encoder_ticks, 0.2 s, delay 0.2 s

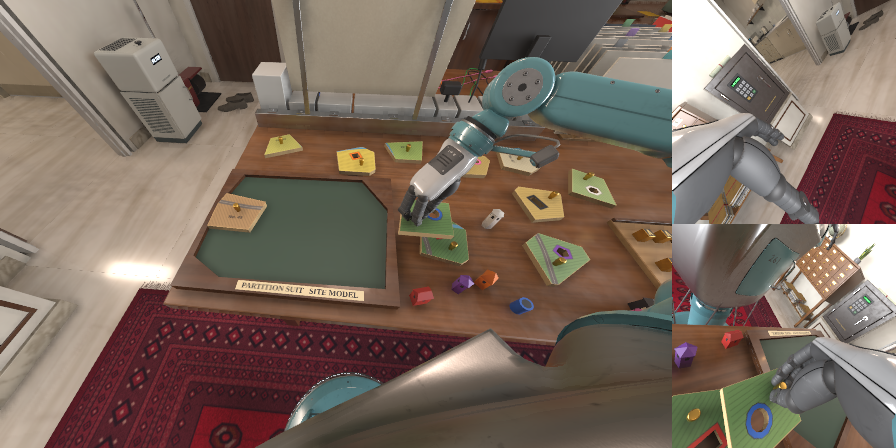R joints 97 82 -80 123 120 -71 -59, 391 -275 93, -1 -1 -100, -9 100 -1, 4, tips 15 37 124, 23 56 125, 6 56 125. L joints 119 145 -35 119 104 -113 13, 95 539 309, 0 0 -100, -78 -63 0, 96, tips 15 12 123, 21 -106 124, 4 -106 125. Torso joints 154. Base. Head -22 54. Camera 207 -27 434, 54 -22 -81, -37 -93 0
3150,2984,1137,3449,3418,1236,1373,4,15,37,124,23,56,125,6,56,125,3404,3700,1651,3400,3237,761,2196,96,15,12,123,21,-106,124,4,-106,125,154,0,0,2048,1799,2668

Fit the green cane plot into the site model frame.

3159,2793,1111,3576,3257,1364,1683,0,16,50,119,22,50,123,5,51,122,3405,3701,1650,3400,3237,761,2196,96,15,12,123,21,-106,124,4,-106,125,154,0,0,2048,1798,2667
